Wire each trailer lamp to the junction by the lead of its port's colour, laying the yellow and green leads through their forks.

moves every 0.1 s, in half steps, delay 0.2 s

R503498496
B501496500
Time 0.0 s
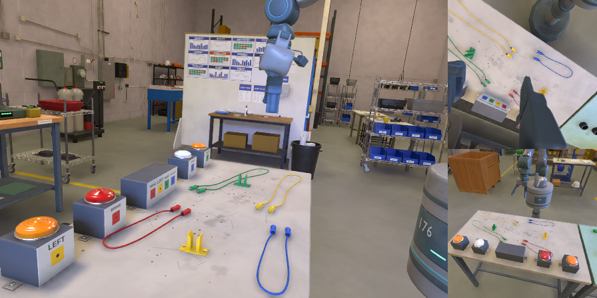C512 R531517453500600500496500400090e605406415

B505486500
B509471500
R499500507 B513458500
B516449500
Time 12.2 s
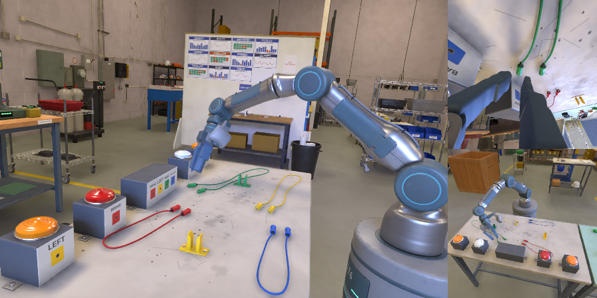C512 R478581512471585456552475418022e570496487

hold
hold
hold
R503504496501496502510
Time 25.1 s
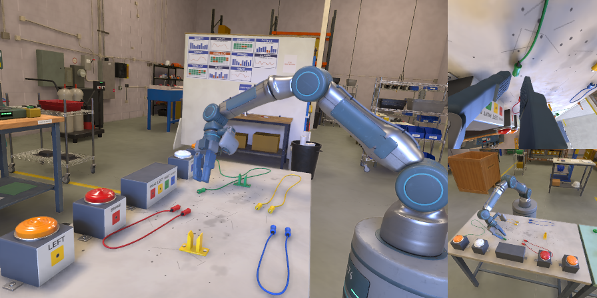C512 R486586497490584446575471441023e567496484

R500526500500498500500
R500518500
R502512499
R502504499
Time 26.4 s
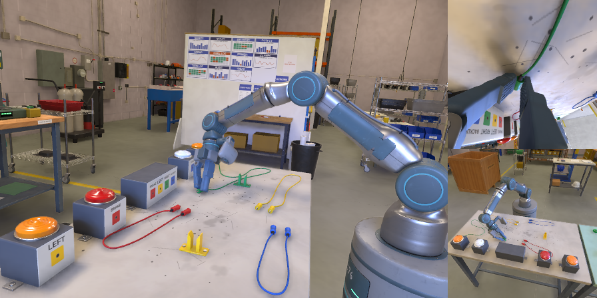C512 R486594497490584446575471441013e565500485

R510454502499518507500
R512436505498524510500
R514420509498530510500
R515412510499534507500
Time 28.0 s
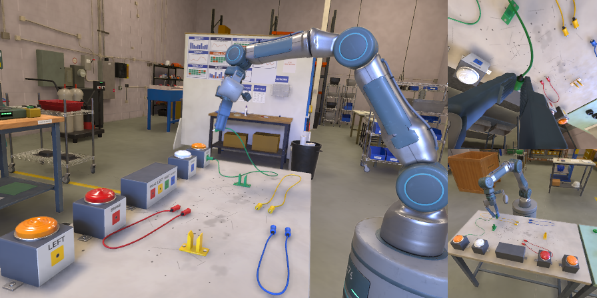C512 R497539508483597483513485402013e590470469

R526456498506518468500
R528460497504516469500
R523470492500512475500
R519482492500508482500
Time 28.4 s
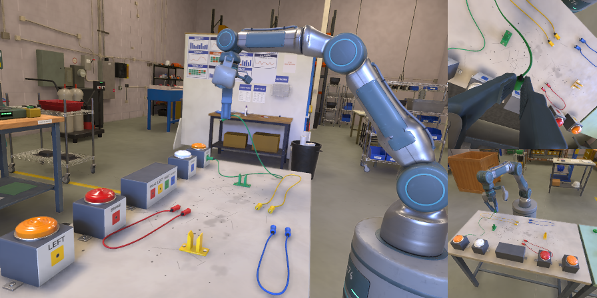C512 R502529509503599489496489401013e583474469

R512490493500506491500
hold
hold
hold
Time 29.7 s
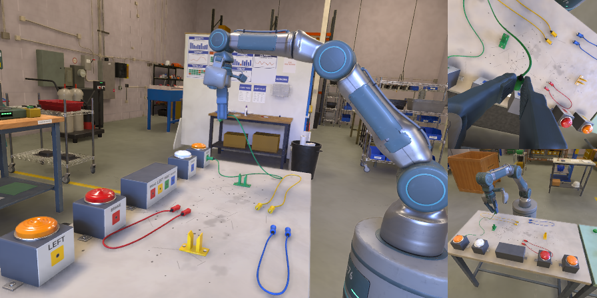C512 R497532508505599488488489401013e577479471

R459556499503508523500
R467552497502506521500
R473546496502506517500
R482532496500506513500
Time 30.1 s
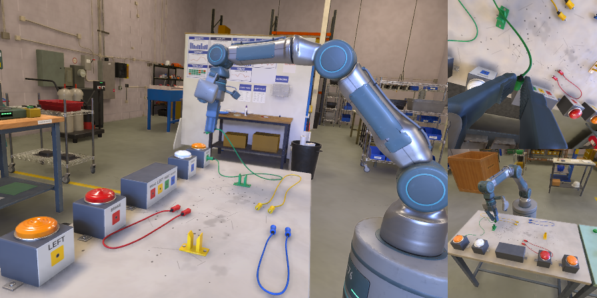C512 R487544509489599489484487402013e578479471

R489520497500504509500
R496506497
R499500498501500502500
hold
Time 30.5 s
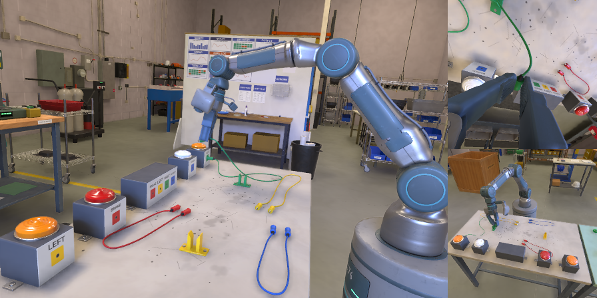C512 R483551508481598489482486403013e579477470

hold
hold
R498506492500500504500
R494516485499502507500
R488532477498504513500
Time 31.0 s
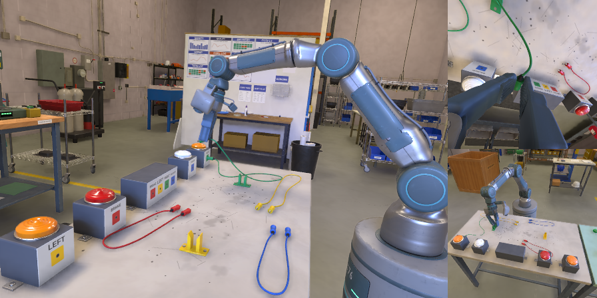C512 R483551508480597489483486403013e579477470

R482546471496506518500
R477562469495506521500
R475570466495508521500
R472572456495508521500
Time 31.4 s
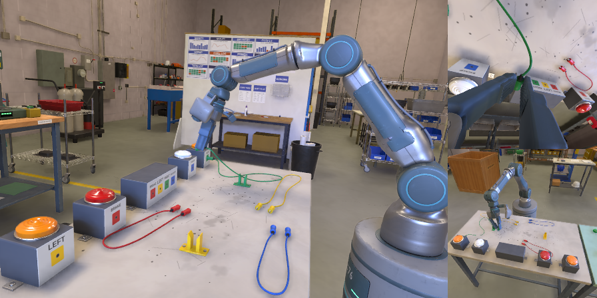C512 R480560504471595488481482403013e580476469

R473568444496508522500
R475562432496508522500
R476558424497508520500
R478552432497506515500
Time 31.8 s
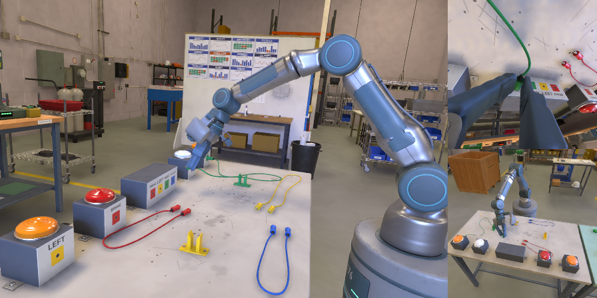C512 R474575494456589486479475405013e580476467

R479548448498504510500
R483536468498502505500
R488524481
R495508491
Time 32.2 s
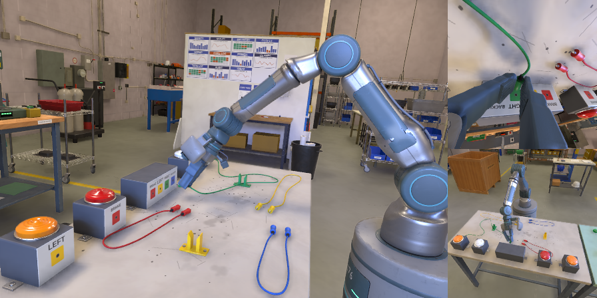C512 R469586482448584487478471407013e576477463

R500500496
hold
hold
R490490503
R480484506
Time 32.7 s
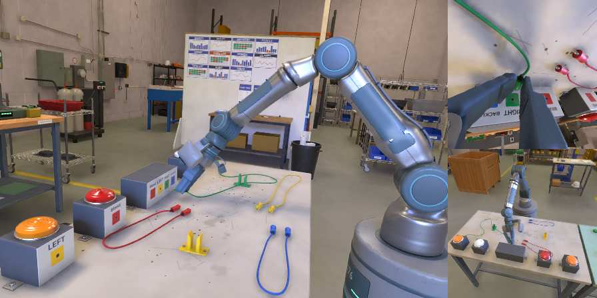C512 R468588480447584486478471407013e574478462

R477484508
R480488506
R484490504
R488494502
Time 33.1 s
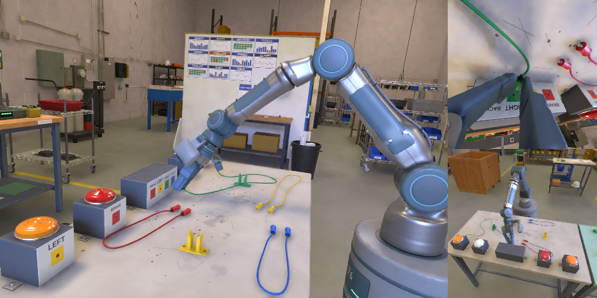C512 R464587482447584486478471407013e573480463

R489496501
R488498502
R484496504
R476496506
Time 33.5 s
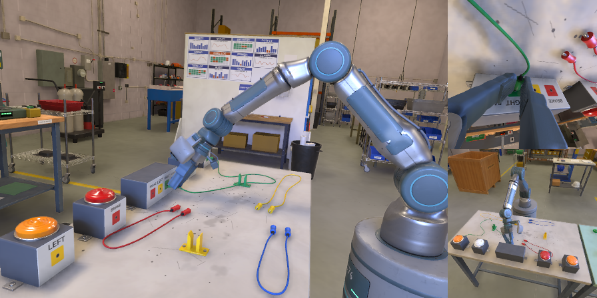C512 R461586482447584486478471407013e571481463

R472498508
R468498508
R476498506
R478498505
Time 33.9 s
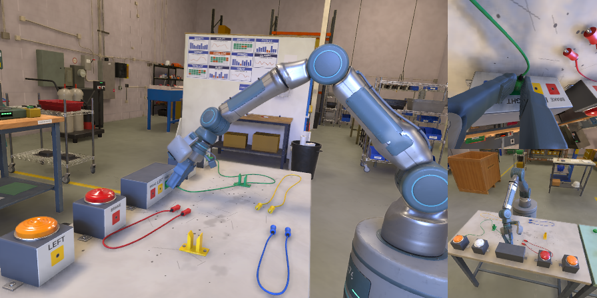C512 R459586483448585486478471407013e569483464

R491498500
R504498498
R505498497
R505498497
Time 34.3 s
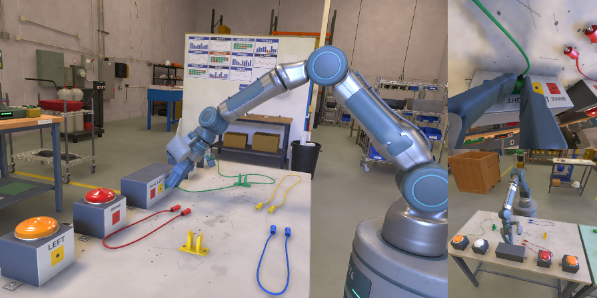C512 R459586483449585486478471407013e569484464

hold
hold
R503498496500500500510
R500498496
hold
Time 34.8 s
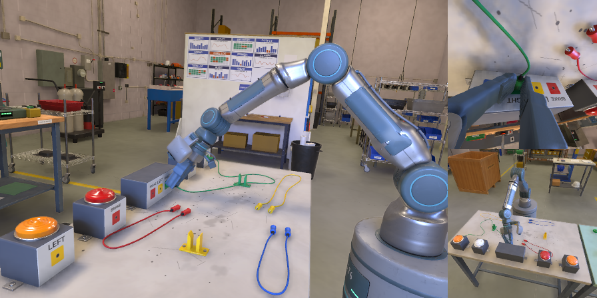C512 R459586483447584486478471407013e570482464

R501496497
R505492497500508500500
R510486493499516498500
R514480488498526496500
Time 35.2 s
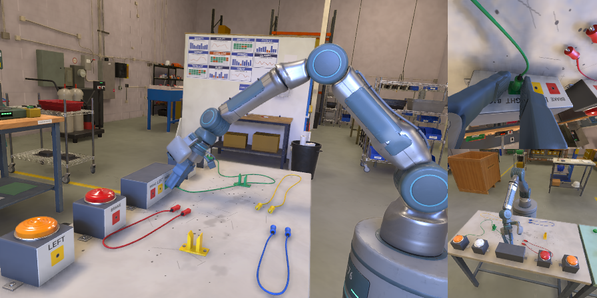C512 R459586483447584486478471407023e570482464

R515478485499532494500
R517478484499536494500
R516478483497536495500
R518480482497538495500
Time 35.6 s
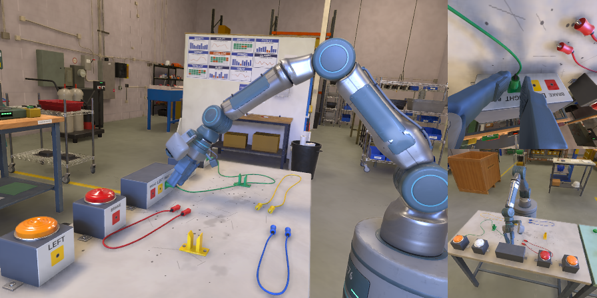C512 R461583481448585494462471412023e573479460

R518480482497538495500
R517482480498538496500
R515484481498538496500
R513486477497538499500
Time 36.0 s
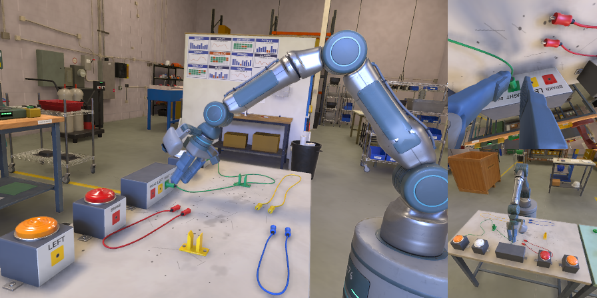C512 R464579478451587506439471426023e576475454

R513486477497538499500
R515488476499538498500
R512490476499538498500
R509494475500538500500
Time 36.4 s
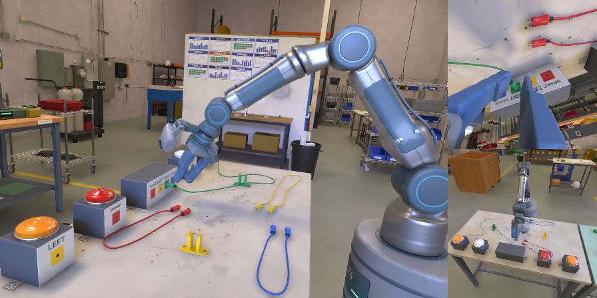C512 R467577473456588517421471446023e578473449

R509494475500538500500
R511496474501538502500
R511498474503538501500
R511502474503538501500
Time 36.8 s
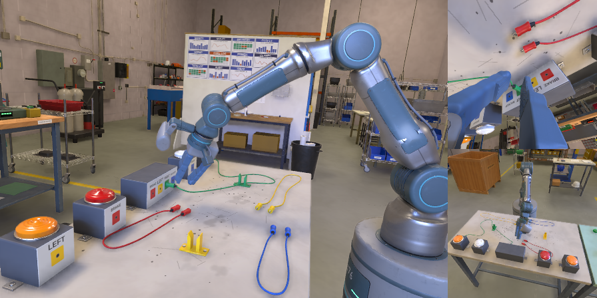C512 R469575468462588528409471469023e577473444

R508502473503538501500
R508504476504538500500
R508506477504538500500
R508508477504536500500
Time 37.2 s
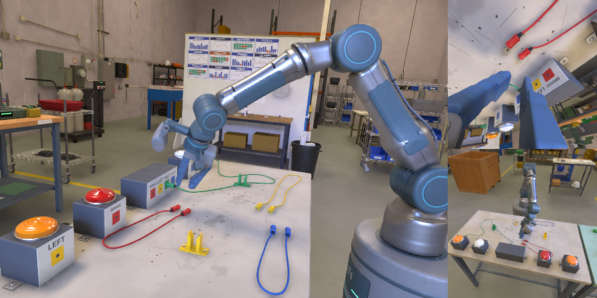C512 R471576463471588539405470495023e574475439

R511510478504536498500
R510512481505538497500
R509514479506538499500
R510516481506536499500
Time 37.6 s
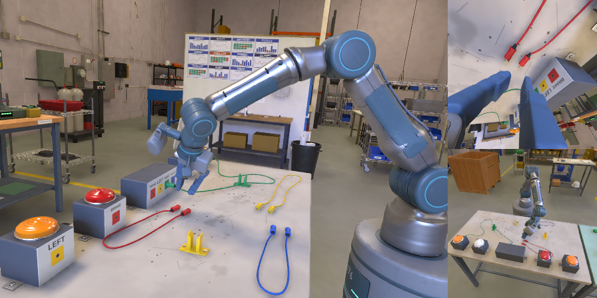C512 R472578458483586547406471520023e568480434

R509514484505534497500
R507512487504528498500
R506510490502520499500
hold
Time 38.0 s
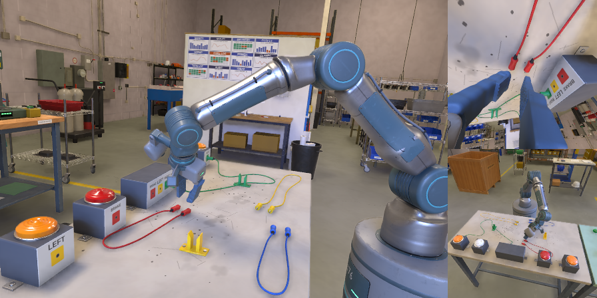C512 R474581454498585553414471543023e561487430

hold
hold
hold
hold
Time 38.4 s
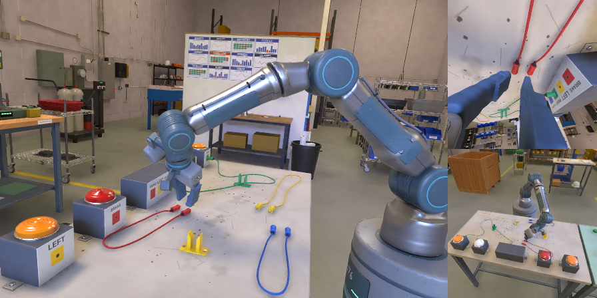C512 R474583453503584554418471550023e559490429

R502498504
hold
R502498504
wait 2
R503498501
R503504501500502500500
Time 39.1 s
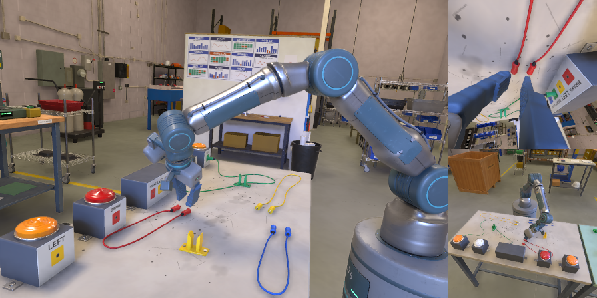C512 R474583453503584554418471550023e559490429

R503514501
R503526501500502500500
R504534500500502500500
R505534497500502500495
R505528497
